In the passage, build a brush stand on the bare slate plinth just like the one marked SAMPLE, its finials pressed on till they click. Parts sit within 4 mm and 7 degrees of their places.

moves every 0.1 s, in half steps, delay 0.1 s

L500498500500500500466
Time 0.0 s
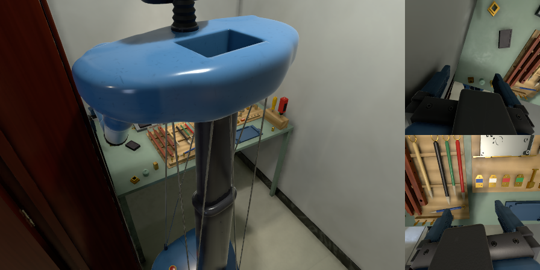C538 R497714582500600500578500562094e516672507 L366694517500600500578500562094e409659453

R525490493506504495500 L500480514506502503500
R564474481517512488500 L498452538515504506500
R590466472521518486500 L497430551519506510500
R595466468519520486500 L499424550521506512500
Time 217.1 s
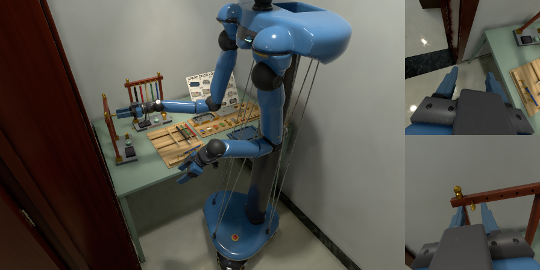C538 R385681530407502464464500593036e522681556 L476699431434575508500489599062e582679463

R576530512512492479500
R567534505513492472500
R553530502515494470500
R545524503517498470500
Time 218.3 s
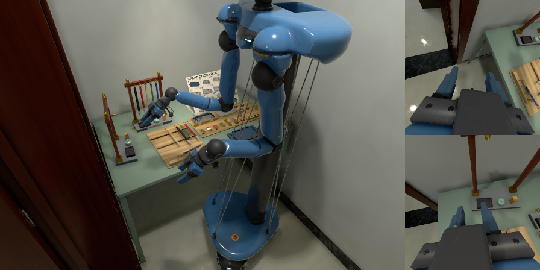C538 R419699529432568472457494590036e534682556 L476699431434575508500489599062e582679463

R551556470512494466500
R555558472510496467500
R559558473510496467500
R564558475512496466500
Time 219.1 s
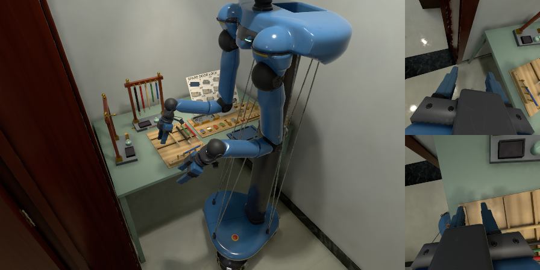C538 R443723518472595484451500587036e533682556 L476699431434575508500489599062e582679463

R578548492517500470500
R578550496517500470500
R562544497514500476500
R528532499507500489500
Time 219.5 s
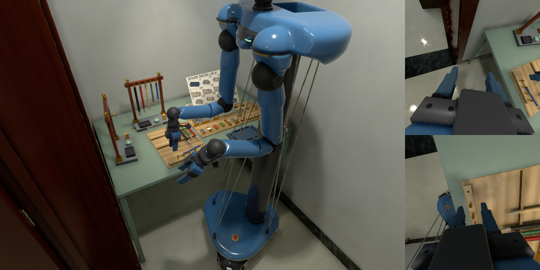C538 R462736516497600498451500587036e534682556 L476699431434575508500489599062e582679463

R506520501
hold
hold
hold
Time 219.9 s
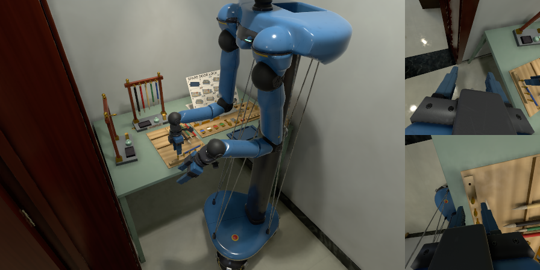C538 R464740516500600500451500587036e534682556 L476699431434575508500489599062e582679463

hold
R498516500
R498532500
R498538500
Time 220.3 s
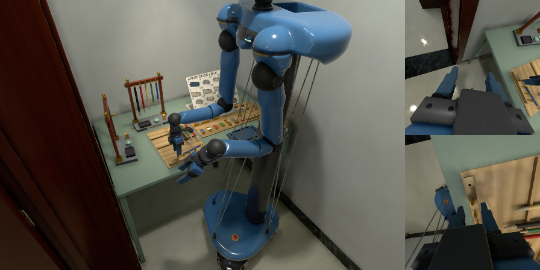C538 R464743516500600500451500587036e534682555 L476699431434575508500489599062e582679463

R498540500
R500536500
R502526500
R502514500
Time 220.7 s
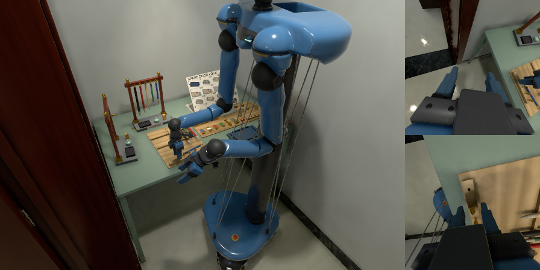C538 R464751516500600500451500587036e533682555 L476699431434575508500489599062e582679463

hold
hold
hold
R500500500502500500464
hold
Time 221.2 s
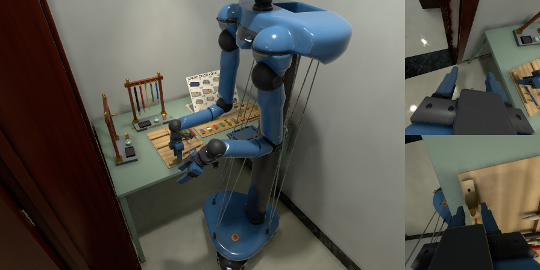C538 R464751516500600500451500587036e533682555 L476699431434575508500489599062e582679463

hold
hold
hold
hold
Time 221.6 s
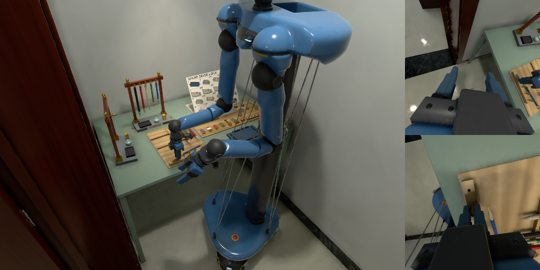C538 R464751516500600500451499587011e533682555 L476699431434575508500489599062e582679463

R500494500
R500488500
R500482500
R500476502
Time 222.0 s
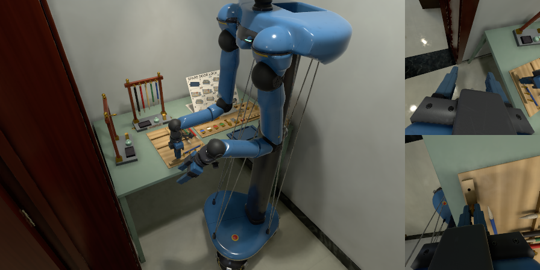C538 R464750516500600500451500587011e533682555 L476699431434575508500489599062e582679463

R500470500
R500466500
R478464498494502505500
R439464499486502516500
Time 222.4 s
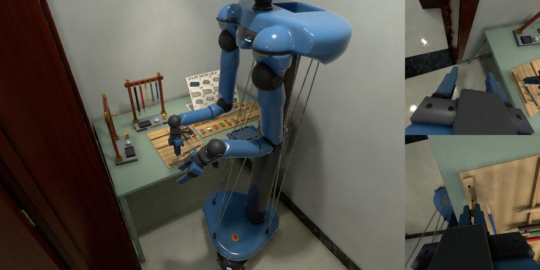C538 R462742516498600499451500587011e533682555 L476699431434575508500489599062e582679463

R411464500481502526500
R404464504479502528500
R407460510479502530500
R407458516481502532500
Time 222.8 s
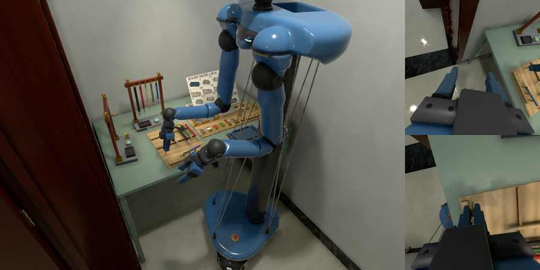C538 R442734517478596483452504588011e530682554 L476699431434575508500489599062e582679463

R412456522483502532500
R414452525485502532500
R417448529486502534500
R421448535488502534500
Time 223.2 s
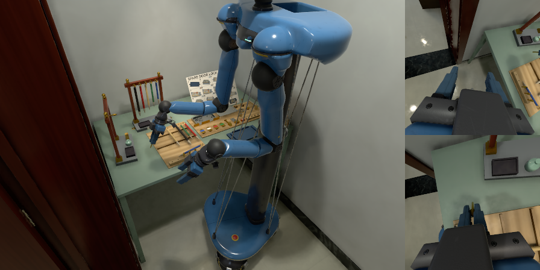C538 R423723523456585473452503588011e526681555 L476699431434575508500489599062e582679463

R428446540490502533500
R432444544490502535500
R439444545490502535500
R445444546490502535500
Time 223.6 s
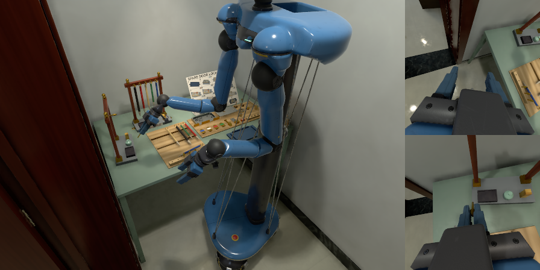C538 R407711532435569467453498588011e525681556 L476699431434575508500489599062e582679463

R451446548488504534500
R457448545488504534500
R464450538488502534500
R471454531485502532500
